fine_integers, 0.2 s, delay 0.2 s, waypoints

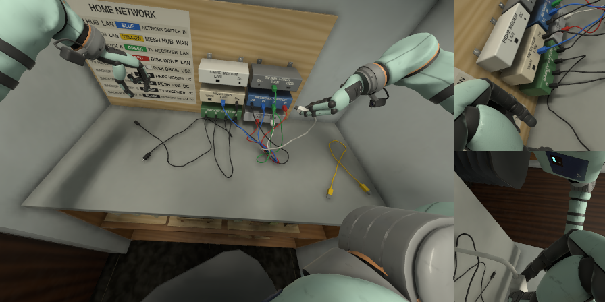R 384 -378 271, 64 36 -68, -48 88 1, 5, tips 13 26 105, 14 50 105, 6 38 53. L 626 9 252, 0 0 -100, -37 93 0, 16, tips 13 -19 104, 13 -59 105, 5 -36 62. Base. Head -25 40. Camera 174 -37 495, 55 -31 -78, -41 -91 8
38379,-37826,27094,-5817,22663,2589,490,1255,2637,10454,1383,4993,10529,580,3782,5285,62587,876,25219,-5952,30809,58,1603,1256,-1922,10433,1268,-5946,10533,483,-3623,6179,0,0,0,-4287,7067

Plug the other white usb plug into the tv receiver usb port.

42866,-41164,26762,-639,23224,221,0,1421,3757,10128,1509,3856,10142,580,3783,5276,62585,966,25251,-5956,30910,39,1601,1235,-1936,10438,1224,-5934,10528,472,-3636,6204,-22,-27,11,-4269,7067
